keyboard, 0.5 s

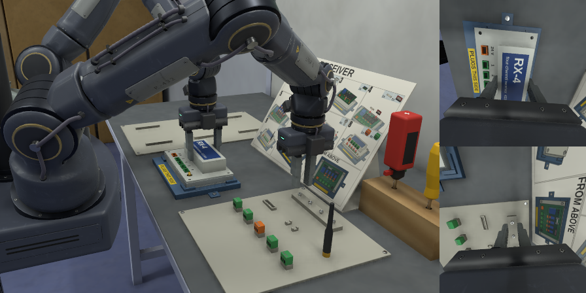R 179 396 799, 0 100 0, 93 0 37, 20. L -39 395 952, 0 100 0, 93 0 37, 59. Base. Camera 443, 0 37 93, 100 0 0

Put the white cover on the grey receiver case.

L> z13
